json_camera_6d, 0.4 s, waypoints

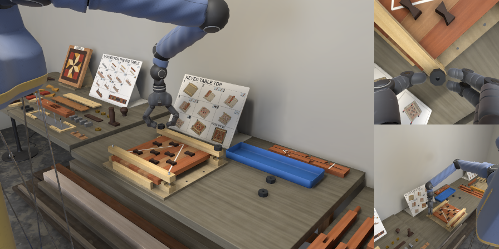R -121 9 1687, 2 93 37, -100 2 2, 43, tips 0 -33 159, 15 32 160, -15 32 160. Base. Camera 724, -2 -93 -37
{"arm": {"position": [-0.121, 0.009, 1.687], "rotation": [-0.010, 0.374, -0.928, -1.000, 0.019, 0.018], "gripper": 0.043, "thumb": [0.000, -0.033, 0.159], "index": [0.015, 0.032, 0.160], "middle": [-0.015, 0.032, 0.160]}, "base": [0.000, 0.000, 0.000]}

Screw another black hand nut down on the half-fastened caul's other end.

{"arm": {"position": [-0.120, 0.008, 1.689], "rotation": [0.667, 0.262, -0.697, -0.744, 0.270, -0.611], "gripper": 0.043, "thumb": [0.000, -0.033, 0.159], "index": [0.015, 0.033, 0.160], "middle": [-0.015, 0.033, 0.160]}, "base": [0.000, 0.000, 0.000]}
